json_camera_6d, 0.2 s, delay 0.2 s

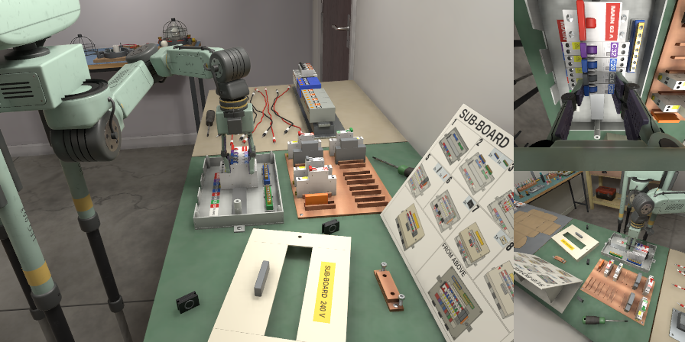R -43 -16 1006, 7 88 47, 100 -7 -1, 44. Base. Camera 527, -6 -88 -47
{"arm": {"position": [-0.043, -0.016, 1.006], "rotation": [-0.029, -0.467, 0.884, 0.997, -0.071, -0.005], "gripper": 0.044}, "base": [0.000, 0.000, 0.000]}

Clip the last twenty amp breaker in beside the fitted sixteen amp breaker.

{"arm": {"position": [-0.042, -0.017, 1.006], "rotation": [-0.028, -0.461, 0.887, 0.998, -0.066, -0.002], "gripper": 0.041}, "base": [0.000, 0.000, 0.000]}
